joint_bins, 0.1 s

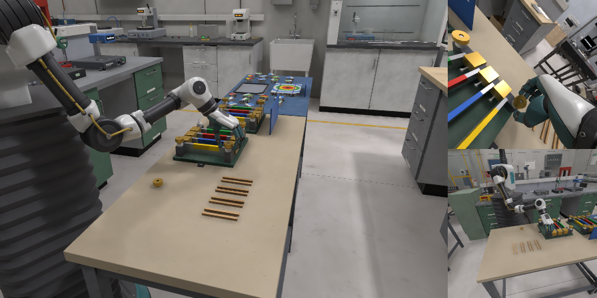R joints 18 8 88 -18 -79 43, 513 -357 930, -1 -1 -100, 71 -71 0, 36, tips 14 21 124, 21 74 125, 4 72 125, -12 72 122, -28 73 109. Torso joints 459. Base. Camera -176 -1062 1381, 62 66 -43, 72 -69 -1

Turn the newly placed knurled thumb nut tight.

124 140 134 162 136 93 92 128 128 128 128 128 128 128 128 128 128 128 128 128 128 128 128 128 128 128
